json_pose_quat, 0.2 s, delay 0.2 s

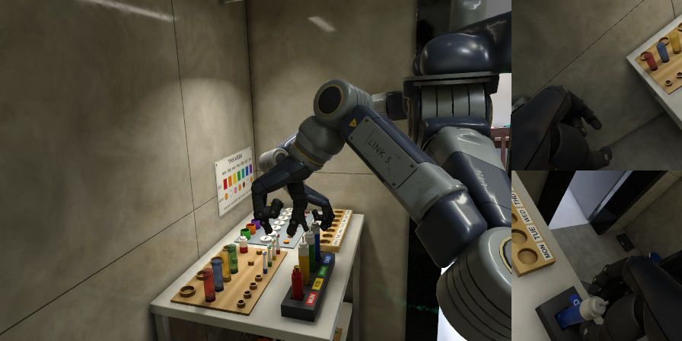R 373 -142 136, 0 0 -100, -87 -49 0, 35, tips 15 22 124, 24 72 126, 6 72 125, -10 40 66, -21 39 59. L 342 278 303, 0 0 -100, -100 1 0, 14, tips 15 -27 124, 15 -67 126, 6 -44 74, -10 -40 66, -21 -39 60. Base. Camera 154 843 545, 36 -90 -23, -93 -36 -6
{"right": {"position": [0.373, -0.142, 0.136], "rotation": [0.001, -0.862, 0.507, 0.000], "gripper": 0.035, "thumb": [0.015, 0.022, 0.124], "index": [0.024, 0.072, 0.126], "middle": [0.006, 0.072, 0.125], "ring": [-0.010, 0.040, 0.066], "little": [-0.021, 0.039, 0.059]}, "left": {"position": [0.342, 0.278, 0.303], "rotation": [0.001, -0.703, 0.711, 0.000], "gripper": 0.014, "thumb": [0.015, -0.027, 0.124], "index": [0.015, -0.067, 0.126], "middle": [0.006, -0.044, 0.074], "ring": [-0.010, -0.040, 0.066], "little": [-0.021, -0.039, 0.060]}, "base": [0.000, 0.000, 0.000]}

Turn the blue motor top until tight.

{"right": {"position": [0.372, -0.142, 0.136], "rotation": [0.000, -0.963, 0.268, 0.000], "gripper": 0.036, "thumb": [0.015, 0.021, 0.124], "index": [0.024, 0.073, 0.125], "little": [-0.021, 0.040, 0.059]}, "left": {"thumb": [0.015, -0.026, 0.124]}}
